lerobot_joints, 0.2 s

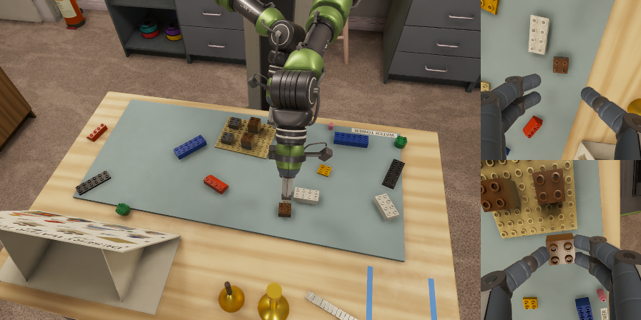R joints -55 2 80 -38 -66 -108, 373 85 80, -1 0 -100, -99 12 1, 25, tips 0 -21 144, 12 21 146, -12 21 147. L joints -9 16 72 -13 -50 -159, 629 154 140, 0 0 -100, 99 12 0, 46, tips 0 33 145, 12 -31 146, -12 -31 146. Torso joints 761. Base. Camera 1065 198 816, -57 -20 -80, -24 97 -6
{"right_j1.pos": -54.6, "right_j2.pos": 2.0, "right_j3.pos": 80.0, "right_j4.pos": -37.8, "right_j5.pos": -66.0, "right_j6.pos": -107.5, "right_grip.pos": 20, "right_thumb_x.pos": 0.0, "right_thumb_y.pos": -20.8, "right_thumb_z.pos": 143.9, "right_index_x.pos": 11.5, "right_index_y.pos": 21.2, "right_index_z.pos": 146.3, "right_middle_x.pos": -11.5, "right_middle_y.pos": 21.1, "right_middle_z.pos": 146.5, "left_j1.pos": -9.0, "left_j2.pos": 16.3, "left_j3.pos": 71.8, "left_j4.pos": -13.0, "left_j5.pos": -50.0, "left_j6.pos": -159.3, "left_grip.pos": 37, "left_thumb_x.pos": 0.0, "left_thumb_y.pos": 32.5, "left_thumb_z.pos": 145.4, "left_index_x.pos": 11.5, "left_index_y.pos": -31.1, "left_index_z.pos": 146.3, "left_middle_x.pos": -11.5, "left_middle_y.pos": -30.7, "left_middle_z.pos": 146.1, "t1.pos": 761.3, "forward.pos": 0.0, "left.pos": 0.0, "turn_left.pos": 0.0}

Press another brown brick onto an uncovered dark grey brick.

{"right_j1.pos": -48.6, "right_j2.pos": -6.0, "right_j3.pos": 90.1, "right_j4.pos": -35.1, "right_j5.pos": -64.2, "right_j6.pos": -115.6, "right_grip.pos": 8, "right_thumb_x.pos": 0.0, "right_thumb_y.pos": 9.2, "right_thumb_z.pos": 128.8, "right_index_x.pos": 11.5, "right_index_y.pos": -5.7, "right_index_z.pos": 134.4, "right_middle_x.pos": -11.5, "right_middle_y.pos": -6.9, "right_middle_z.pos": 134.5, "left_j1.pos": -9.0, "left_j2.pos": 16.3, "left_j3.pos": 71.8, "left_j4.pos": -13.0, "left_j5.pos": -50.0, "left_j6.pos": -159.3, "left_grip.pos": 37, "left_thumb_x.pos": 0.0, "left_thumb_y.pos": 31.8, "left_thumb_z.pos": 145.0, "left_index_x.pos": 11.5, "left_index_y.pos": -30.7, "left_index_z.pos": 146.2, "left_middle_x.pos": -11.5, "left_middle_y.pos": -30.3, "left_middle_z.pos": 146.0, "t1.pos": 761.3, "forward.pos": -0.1, "left.pos": 0.0, "turn_left.pos": 0.0}
